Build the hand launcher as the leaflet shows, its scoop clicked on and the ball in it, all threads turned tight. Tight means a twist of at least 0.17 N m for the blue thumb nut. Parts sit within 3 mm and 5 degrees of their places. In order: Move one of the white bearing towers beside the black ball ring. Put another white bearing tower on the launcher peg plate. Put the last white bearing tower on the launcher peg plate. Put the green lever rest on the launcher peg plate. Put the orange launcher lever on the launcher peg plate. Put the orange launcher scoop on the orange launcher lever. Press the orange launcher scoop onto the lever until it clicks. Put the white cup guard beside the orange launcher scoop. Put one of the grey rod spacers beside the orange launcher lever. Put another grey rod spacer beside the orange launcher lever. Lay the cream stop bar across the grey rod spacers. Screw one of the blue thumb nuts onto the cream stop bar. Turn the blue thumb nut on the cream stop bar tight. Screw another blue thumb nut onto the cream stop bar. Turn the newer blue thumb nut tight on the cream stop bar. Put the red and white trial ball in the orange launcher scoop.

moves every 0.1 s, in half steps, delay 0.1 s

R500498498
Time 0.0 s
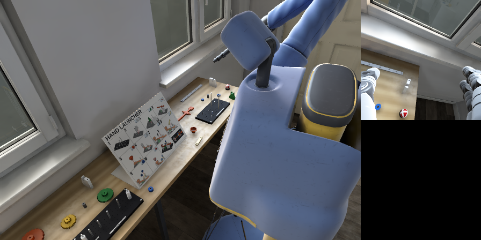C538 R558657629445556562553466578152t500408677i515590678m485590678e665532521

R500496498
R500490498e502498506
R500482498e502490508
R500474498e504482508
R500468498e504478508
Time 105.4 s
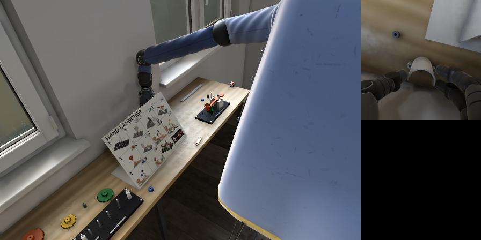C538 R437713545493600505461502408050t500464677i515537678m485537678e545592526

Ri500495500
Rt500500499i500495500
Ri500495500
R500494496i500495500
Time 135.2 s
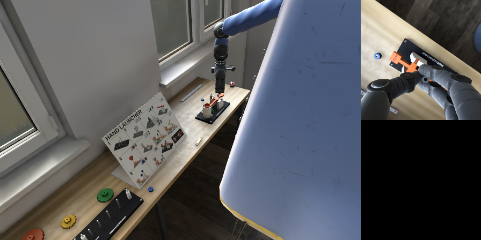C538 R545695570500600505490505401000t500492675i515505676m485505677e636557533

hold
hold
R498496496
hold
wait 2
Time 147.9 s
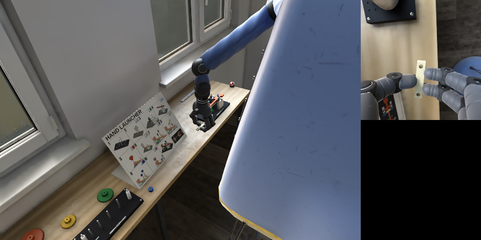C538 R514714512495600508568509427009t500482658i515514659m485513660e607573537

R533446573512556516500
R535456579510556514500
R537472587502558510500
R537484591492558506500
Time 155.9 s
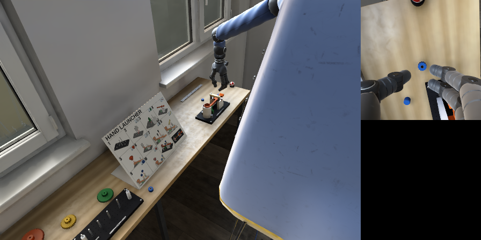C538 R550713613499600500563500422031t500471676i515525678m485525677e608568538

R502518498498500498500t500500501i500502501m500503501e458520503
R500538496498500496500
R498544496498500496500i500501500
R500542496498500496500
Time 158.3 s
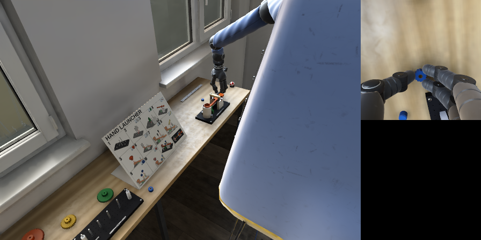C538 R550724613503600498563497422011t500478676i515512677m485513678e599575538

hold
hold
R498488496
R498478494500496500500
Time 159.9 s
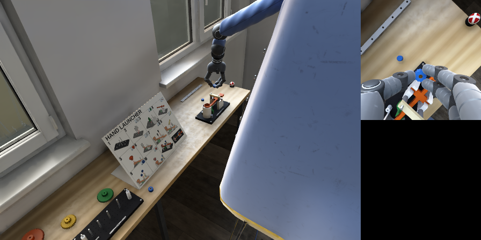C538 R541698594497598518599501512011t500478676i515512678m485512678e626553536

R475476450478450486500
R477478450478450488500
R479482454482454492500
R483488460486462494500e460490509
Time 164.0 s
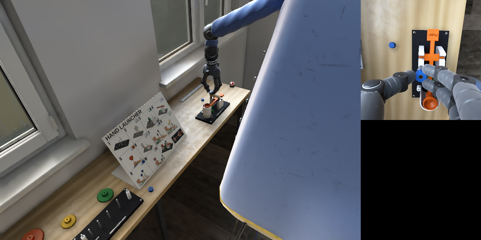C538 R533698577500600500573500432011t500479676i515512677m485514678e620557537

R498498500500596500500
R500498500500598500500t500507498m500488496
R500498500502598502500e498510500
R500498500502598502500
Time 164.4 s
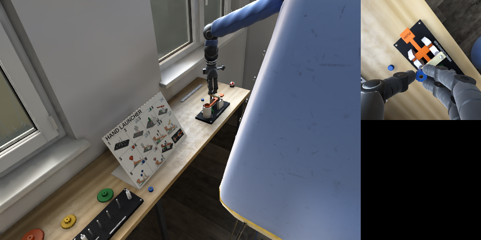C538 R533699576500600500507500400011t500479676i515513678m485514678e621560537

R500498500500598500500
R502498500500596500500
R502498500500598500500
R502498500500598500500e500510498
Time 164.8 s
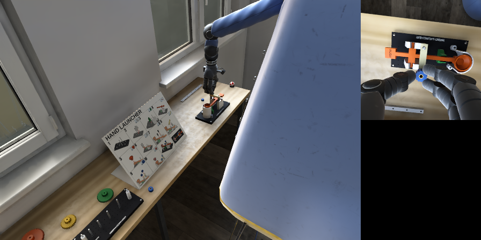C538 R533698576500600500438500421011t500479676i515513678m485513678e622562536

R502498500500596500500
R502498500502598500500
R502498498502598500500
R504498498500594500500e500510498
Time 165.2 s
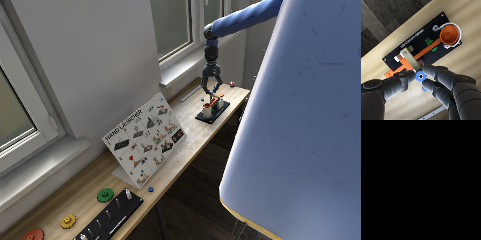C538 R533699576500600501401500484011t500479676i515513678m485513678e623564536

R504498498500592500500
R502498498500592500500
R504498498500592502500
R504498496500592500500e496508500
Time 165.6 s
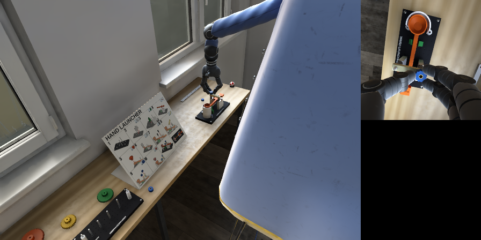C538 R533699576500600501415500553011t500479676i515512678m485513678e624566535

R502498496500594500500
R502498496500596500500t500504499i500498500m500495498
R502496496500596500500t500501500i500501500m500499500
R502498496500582500500t500498500i500501500m500501500
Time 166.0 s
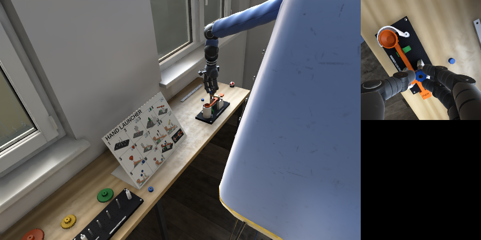C538 R533699576500600501470499595011t500478676i515512678m485513678e625567535

R502498496500540500500t500497500i500503500m500502500
R502498496500494500500t500496500i500504500m500503500
R502498496500448500500t500495500i500509500m500509499e490494504
R502496496500418500500t500498500i500510500m500509499
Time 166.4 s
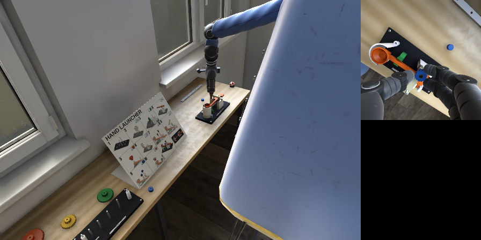C538 R533699576500600501502499600017t500475677i515515678m485516679e625569535

R500494498500408500500t500502500i500508500m500506500
R502496498500408500500i500503500m500502500
R502496498502408500500
R502496498502406500500i500499500e492488504
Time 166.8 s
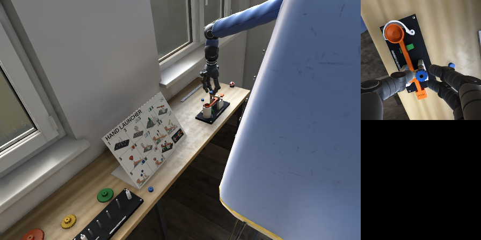C538 R533699576500600500440499580026t500475677i515524678m485524678e625567535

R500496498500408498500
R500496500500408498500i500499500
R500498498500408500500
R500496498502408500500
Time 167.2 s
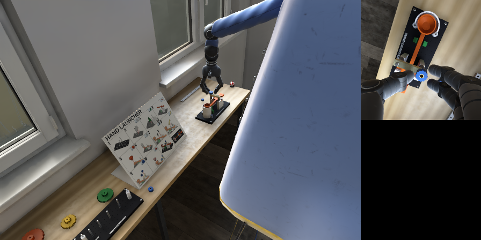C538 R534699576500600500402500520025t500476677i515524678m485523678e623564536

R500496498502408500500e488494504
R500496498500408500500
R500496498500408500500
R500496498502406500500
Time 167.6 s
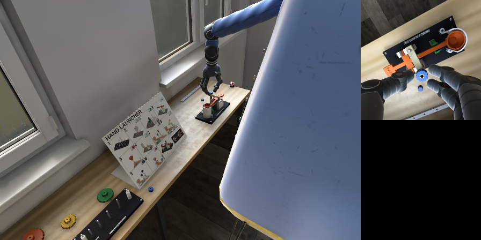C538 R534699577500600500413500451025t500476677i515523678m485523678e623562536

R500496498502404500500e484492506
R498496498500404498500
R496496498500404500500
R498498496502404500500
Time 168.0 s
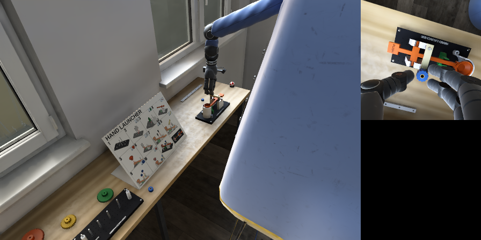C538 R533699577500600500469500405025t500476677i515523678m485523678e621560537

R500496496502404500500
R500496496500404500500e486492504
R498496498500404500500
R498496496502404500500
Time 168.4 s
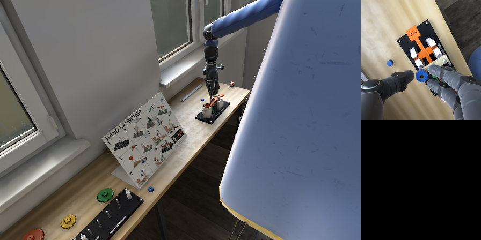C538 R533699577500600500541500409025t500476677i515523678m485523678e620558537

R500496494502404500500e488490504
R500496496502404500500
R500496496500404500500
R502496494500406500500t500501500m500499500
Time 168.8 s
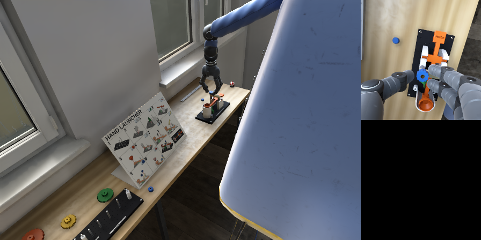C538 R532699577500600501592501461025t500476677i515523678m485523678e619556538

R500496496502404500500t500505500i500495500m500495500e486490504
R500496496502404500500t500505500
R500496496500404500500t500505500m500495500
R502498494500404498500t500505500i500495500m500495500
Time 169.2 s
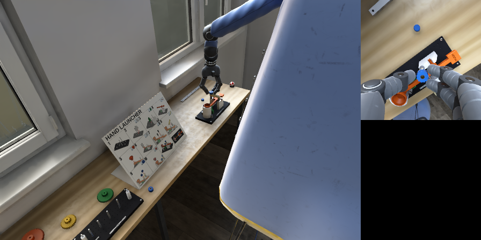C538 R532699576499600501594500533018t500479677i515520678m485520678e618553538

R502496496502408500500t500501500i500495500m500495500e486490504
R502496496500438500500i500499500m500500499
R500496498500476500500t500505498i500498499m500498499
Rt500510496i500496498m500495498
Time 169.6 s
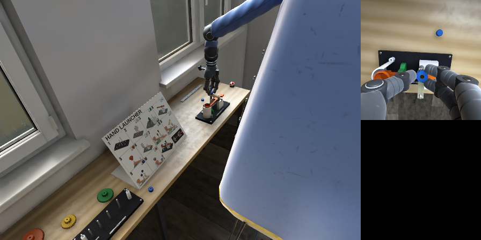C538 R533699576500600501556500583014t500480677i515517678m485517679e617551539

Rt500512495i500493497m500492497
R500496498500504500500
R500496498500534500500
R500494500500572500500
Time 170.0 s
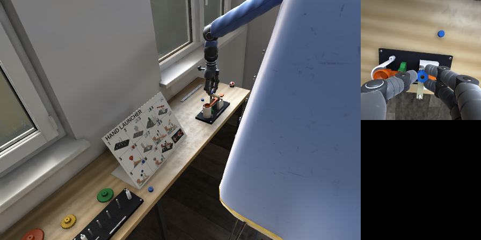C538 R533699576500600500555500583012t500482676i515516678m485517678e616551539

R500494500500592500500m500493498
R500496500500596500500
R500494500500596500500e496512500
R500494498500596500500
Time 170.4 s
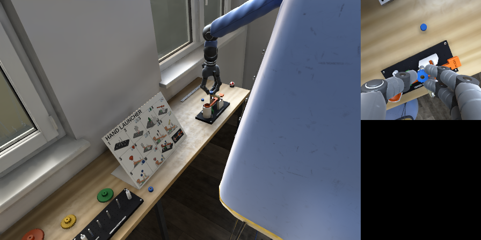C538 R533699576500600500594500534012t500482676i515516677m485517678e618554538

R500494498500594500500
R502494498500596500500
R502494498502596500500e502512498
R502494498502594500500
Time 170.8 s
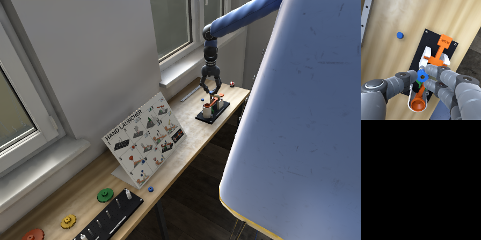C538 R533699577500600500593500462012t500482676i515517678m485517678e619556538

R502494498500594502500
R502494498500596502500
R502494498500596500500e496510500
R502494496500594500500
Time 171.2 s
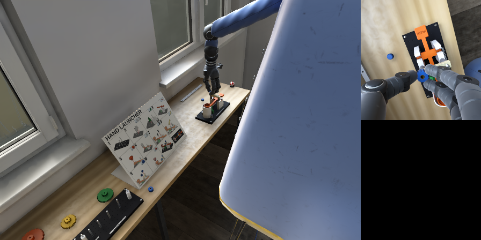C538 R533699577500600501543501410012t500482676i515517678m485517678e621559537

R502494496500594500500
R502494496500596500500
R502494496500596502500e498510500
R500494496500596502500
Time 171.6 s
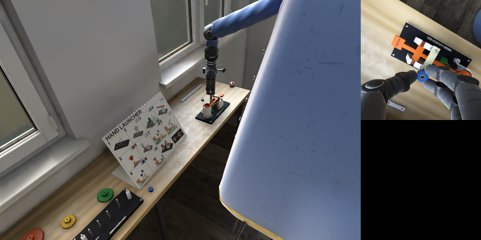C538 R533699577500600501472501404012t500482676i515517678m485516678e622561537

R500494496500596500500
R500494496498594500500
R500494496500596500500
R500494496500596500500e500508498
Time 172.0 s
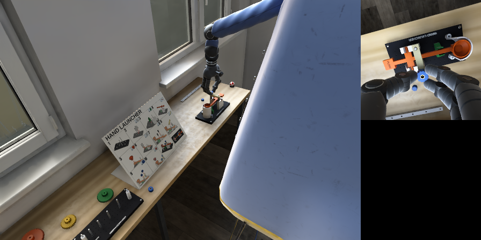C538 R534699577500600500415500448011t500482676i515517678m485516678e623563536

R498492496500596502500
R498492496500596502500
R498494498500596500500
R498494498500594500500e494508500
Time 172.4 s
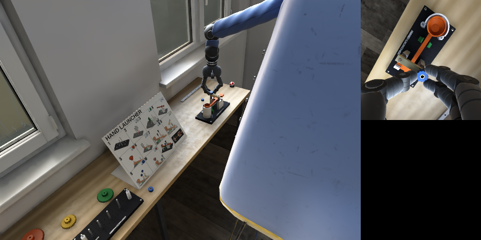C538 R534699576500600501402500519011t500482676i515517678m485516678e624565535

R498492498500594502500
R498492498500594502500
R498492500500596500500t500508497i500495498m500495498
R498492500500596500500t500503499i500498499m500498499
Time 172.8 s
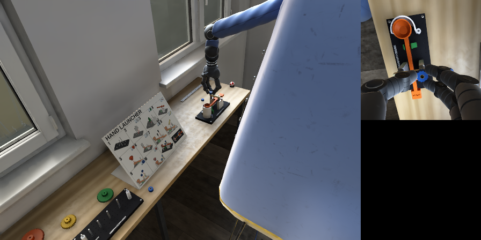C538 R534699576500600501440499580011t500482676i515516677m485516678e625567535

R498492500500596502500t500499500i500501500m500501500e496508500
R498492500500566502500t500498500i500503500m500503500
R500494498500522500500t500498499i500504500m500504500
R502496498500474500500t500497499i500505500m500505500
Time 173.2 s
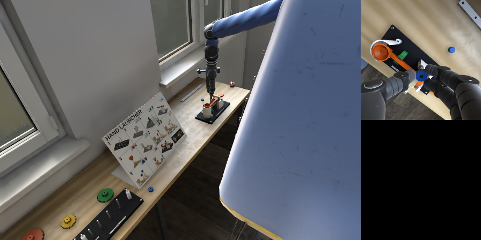C538 R533699576499600500500500600016t500478677i515517677m485517678e625568535

R502496498502432500500i500503500
R502496498502412500500
R502498498500408498500i500501500m500502500e488490504
R502498498500408498500
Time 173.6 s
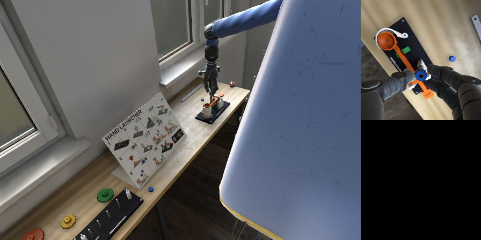C538 R533699576499600501460499591023t500476676i515521677m485521678e625567535

R500496498500406500500i500501500
R502496498500408500500
R502494500502410500500
R502496498502408500500
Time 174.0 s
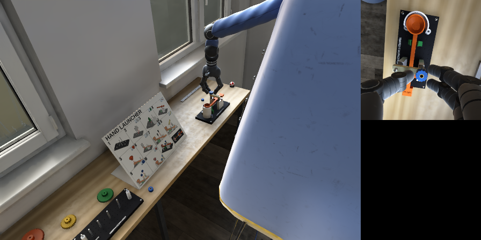C538 R534699576500600500409500542024t500476676i515522678m485523678e624565535

R500498498500406500500e488492504
R500496498500408500500
R500494498502410500500
R500498498502408498500
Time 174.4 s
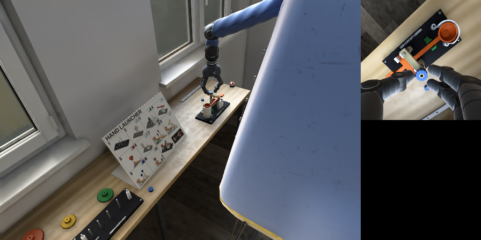C538 R533699577499600500404499473024t500476676i515522678m485523678e623563536

R498496498502406498500e486492504
R498496498500404500500
R498496498500404500500
R500496496500404500500
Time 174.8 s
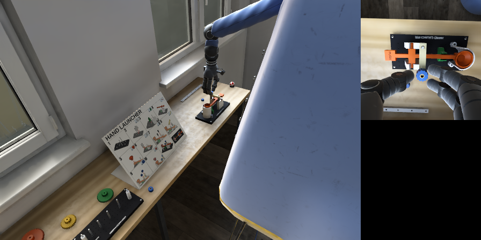C538 R533699577500600501446500416024t500476676i515522678m485523678e622561536

R500496496502404500500e488492504
R500496498502404500500
R496496496502404500500
R498496496500404500500
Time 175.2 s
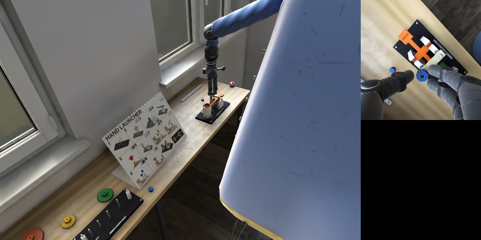C538 R533699577500600501517501402024t500476676i515522678m485523678e621559537

R500496496500404498500e484490504
R500496496502404500500
R498496496502404500500
R500496496500404500500
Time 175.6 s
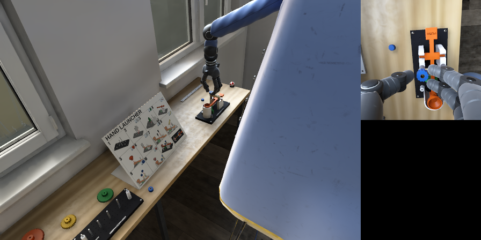C538 R533699577500600501579501439024t500476676i515522678m485523678e619557537

R500496494500404500500e486488504
R502498494502404500500t500504500i500497500m500496500
R500496496502404500500i500496500m500495500
R502496496500404500500t500504500
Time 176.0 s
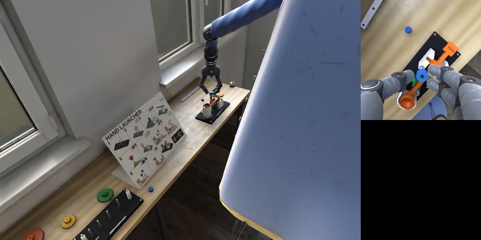C538 R533699576500600501600500509023t500476676i515522678m485522678e618554538

R500496496500404500500t500504500i500496500m500495500e484490504
R502496496502404500500t500504500i500496500m500495500
R500494496502416500500t500499500m500500501
R500496496500454500500t500501499i500501500m500499499
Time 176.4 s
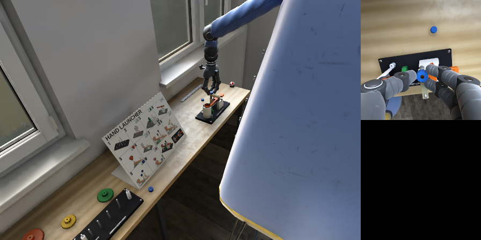C538 R533699576500600501567500574014t500480677i515518678m485517678e617551538

Rt500506498i500498499m500496498
Rt500509497i500495498m500493497
Rt500510496i500493497m500492497
R500496498500512500500t500509497
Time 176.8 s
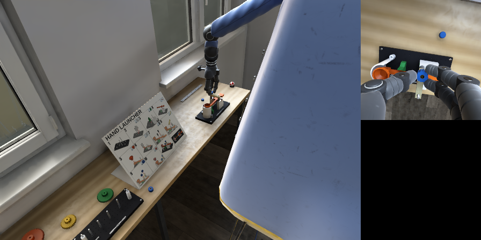C538 R533699576499600500551500586013t500481676i515517678m485517678e617551538

R500496498500548500500
R498494500500582500500t500507498i500495499
R500496500500594500500t500508497e496510500
R500496500500596500500i500494498
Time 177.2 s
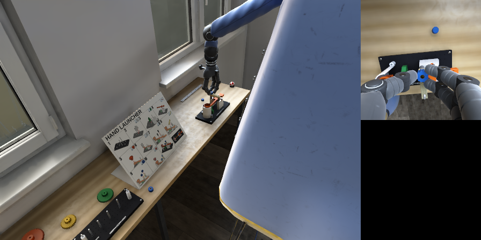C538 R533699576500600500577500564012t500482676i515517677m485517678e617553538

R500494500500596500500
R500494500500598500500
R502496500500596500500
R502496498500596500500e496512500
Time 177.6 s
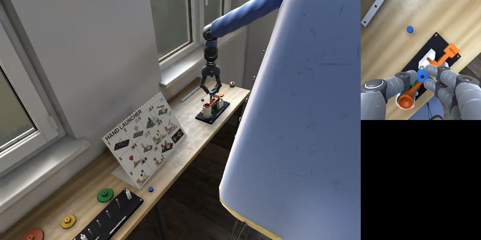C538 R533699577500600500600500495012t500482676i515517677m485517678e618555538

R502494498500594500500
R502494498500594500500
R502494498500596500500
R502494498500598500500
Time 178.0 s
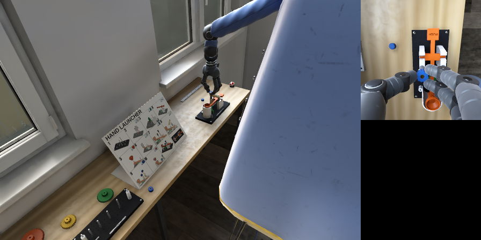C538 R533699577500600501571501429012t500482676i515517677m485516678e620557537

R502494498500596500500e496510500
R502494496500596500500
R502494496500596500500
R502494496500596500500
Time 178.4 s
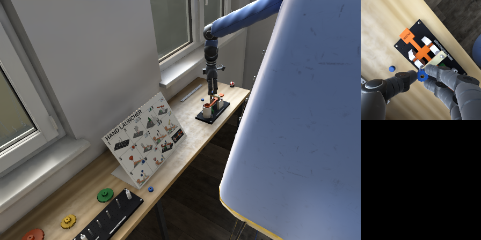C538 R533699577500600501503501400012t500482676i515517677m485516678e621559537

R502494496500596502500
R502494496500596502500e498508500
R500494496500596500500
R500494496500594500500
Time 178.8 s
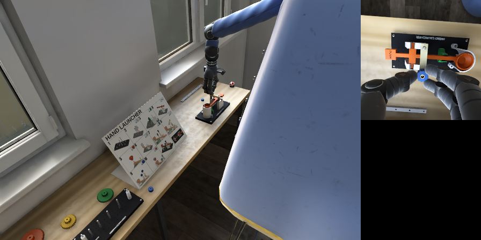C538 R534699577500600501435500424012t500482676i515517677m485516678e623562536

R500494496500592502500
R500494496498592502500
R500494496498594500500e494508500
R498494496500592500500
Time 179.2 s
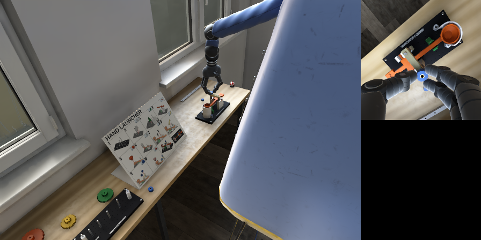C538 R534699576500600501401500486011t500482676i515517677m485516678e624564536

R498494498500592500500
R498494498500592502500
R498494498500592502500
R498494498500592500500e498508498
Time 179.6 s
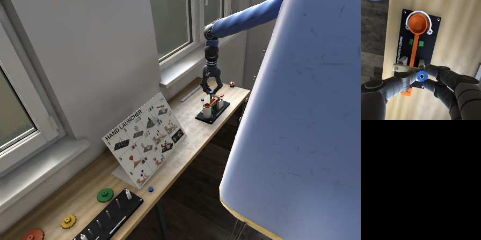C538 R534699576500600501416500554012t500481676i515516677m485515677e624566535

R498494498500592500500t500508497i500496499m500496499
R498494498500592500500t500503499i500499500m500499500
R498494498500594502500t500499500i500501500m500501500
R498494500502570502500t500498500i500502500m500502500
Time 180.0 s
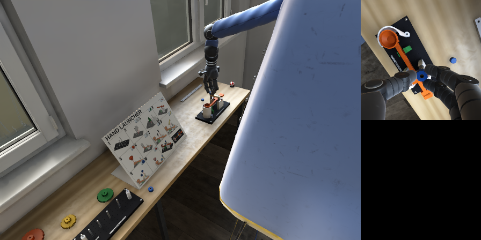C538 R533699576500600500472500596012t500481676i515516678m485515678e624568535

R500494498500526500500t500497500i500504500m500503500e492500502
R502496498500478500500t500497500i500504500m500504500
R502498498502434500500
R502498496502412500500
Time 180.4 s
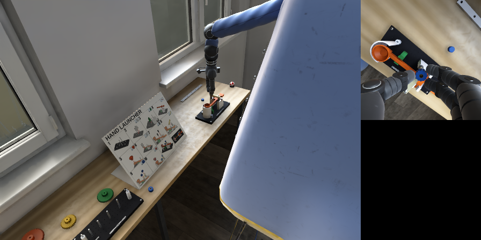C538 R533699576500600501494499600019t500477677i515520678m485518678e625568535

R502496496500406498500i500502500m500503500
R502496498500408498500e488492504
R502496498500408500500
R502496500500408500500
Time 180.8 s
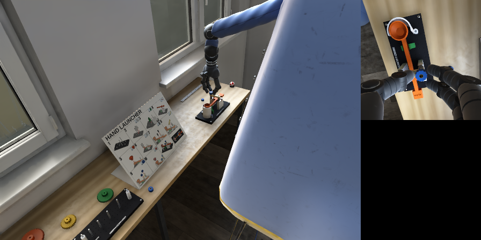C538 R533699576500600501438499578023t500475677i515521678m485521678e624566535

R502496498500408500500i500501500m500501500
R500496498502408500500e490492504
R500496498502410500500
R500496498500408500500
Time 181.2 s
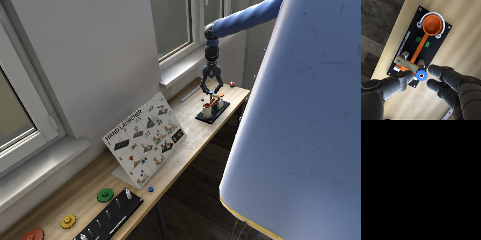C538 R534699576500600501400499509024t500475677i515523678m485523678e624564536

R500496498500408498500
R500496498502410498500
R500496498502408500500e490490504
R498496498500406500500
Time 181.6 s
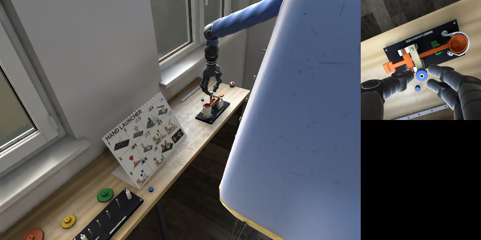C538 R534699577500600501418500443025t500475677i515523678m485523678e623563536

R498496498500408500500
R500496498500406500500
R500496498502404500500
R498496496502402500500e486492504
